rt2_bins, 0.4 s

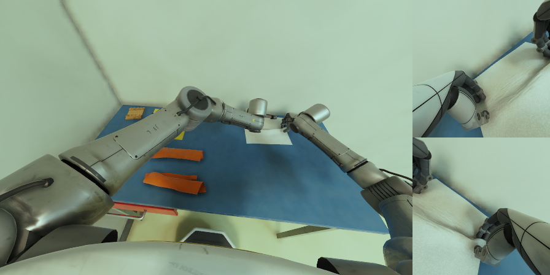R 732 -393 147, 1 0 -100, 100 -5 1, 18, tips 17 38 132, 24 71 134, 6 74 134, -11 73 131. L 743 -189 148, -1 0 -100, -100 5 1, 26, tips 16 -32 132, 24 -73 134, 6 -75 134, -12 -74 131. Base. Head 6 50. Camera 132 5 737, 64 7 -77, 11 -99 0

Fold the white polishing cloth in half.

0 131 128 128 128 128 128 233 129 131 127 128 125 127 128 126 128 128 125 128 131 128 128 128 128 128 227 128 125 128 128 131 127 128 132 128 128 132 128 128 128 128 128 128
